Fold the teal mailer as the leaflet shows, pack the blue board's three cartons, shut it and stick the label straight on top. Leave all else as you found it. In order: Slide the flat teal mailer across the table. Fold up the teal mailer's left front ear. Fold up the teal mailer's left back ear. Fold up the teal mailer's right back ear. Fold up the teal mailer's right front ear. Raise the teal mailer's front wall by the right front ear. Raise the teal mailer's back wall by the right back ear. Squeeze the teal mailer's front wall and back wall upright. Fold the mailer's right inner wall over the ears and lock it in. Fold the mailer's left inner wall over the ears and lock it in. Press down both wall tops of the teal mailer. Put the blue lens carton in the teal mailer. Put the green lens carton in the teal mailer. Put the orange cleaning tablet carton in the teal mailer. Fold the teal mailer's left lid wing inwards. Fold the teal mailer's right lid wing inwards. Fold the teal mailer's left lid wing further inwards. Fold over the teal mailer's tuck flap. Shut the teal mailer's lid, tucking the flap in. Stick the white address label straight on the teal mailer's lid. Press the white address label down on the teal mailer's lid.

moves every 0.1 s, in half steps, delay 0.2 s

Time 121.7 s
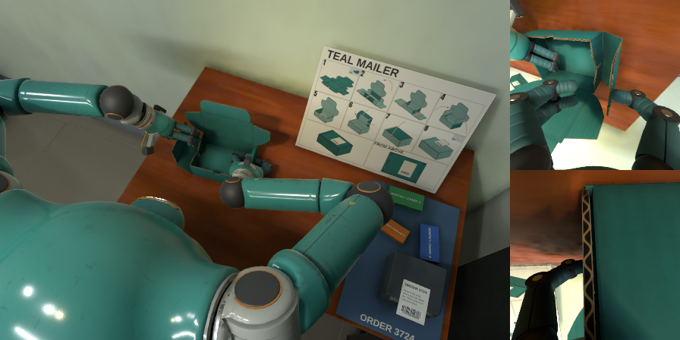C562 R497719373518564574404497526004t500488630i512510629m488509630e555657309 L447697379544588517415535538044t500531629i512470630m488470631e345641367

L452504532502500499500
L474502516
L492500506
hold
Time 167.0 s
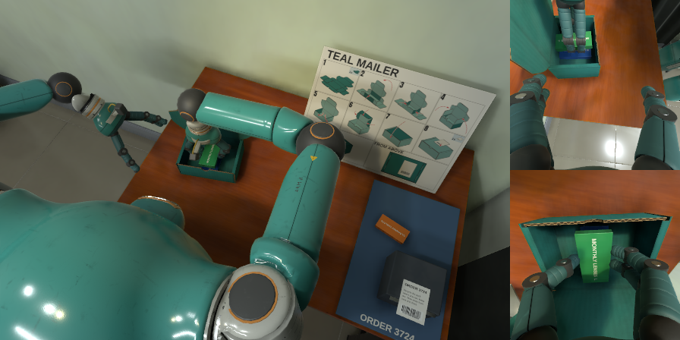C562 R466710372501600507402500521043t500469645i512529646m488529647e530641332 L427695373567571477467500405126t500578644i512423645m488424645e325643348

R500514498
hold
Rt500508498i500494500m500492498
hold
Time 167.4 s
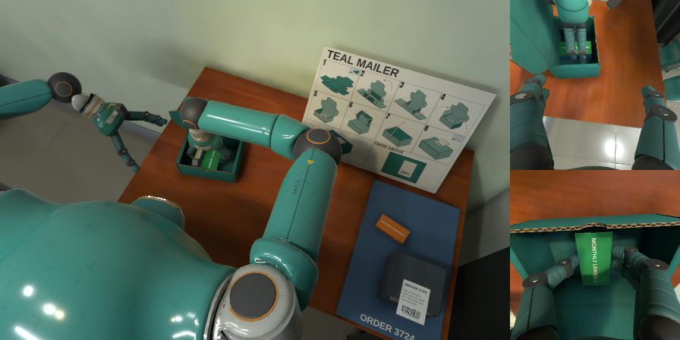C562 R466715372501600507402500521043t500469645i512529646m488529647e530643332 L427695373567571477467500405126t500578644i512423645m488424645e325643348

R500502500t500506499i500496500m500494499
Rt500502500i500499500m500498500
R500500500t500499500i500501499m500501500
R500498500t500498500i500502499m500503500
R500494500t500497500i500503500m500504500
R500480500t500496500i500504500m500504500
R502466500i500504500m500505500
R500452500i500503500
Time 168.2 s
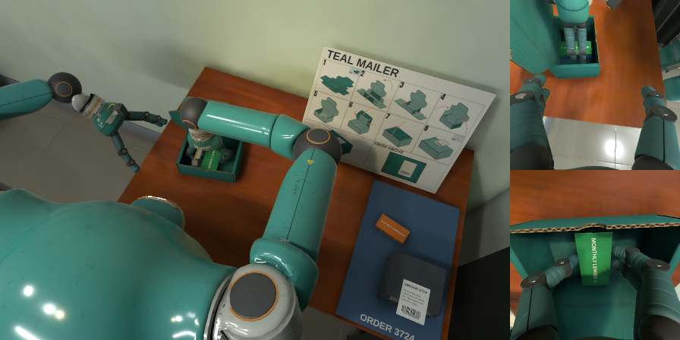C562 R466714372501600507402500521049t500466645i512532646m488532647e530642332 L427695373567571477467500405126t500578644i512423645m488424645e325643348

R500446500m500502500
R500450500
R500464500
R500480500
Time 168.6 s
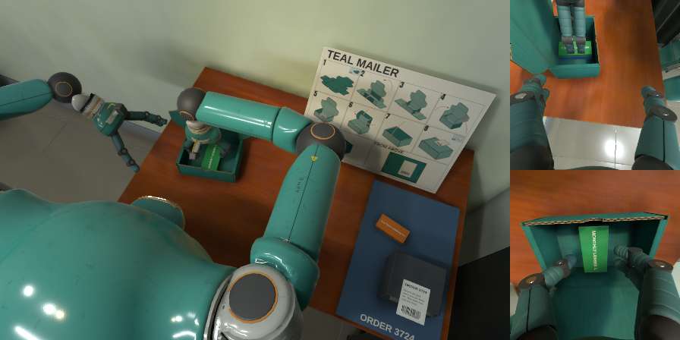C562 R466704372501600507402500521055t500464645i512535646m488535647e531637332 L427695373567571477467500405126t500578644i512423645m488424645e325643348

R500494500
hold
hold
R527496492t500502500i500499500m500498500e523488491
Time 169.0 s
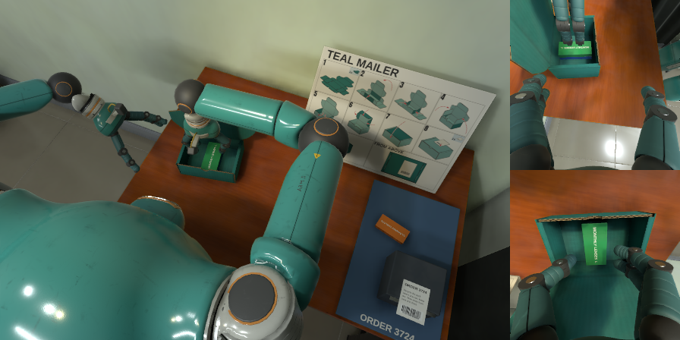C562 R466700372501600507402500521055t500464645i512535646m488535647e531635333 L427695373567571477467500405126t500578644i512423645m488424645e325643348

R557490484t500507499i500495500m500495499
R581486478t500503500i500498500m500498500
R593486472t500508498i500494499m500494499
R597484471t500498501i500501501m500501501
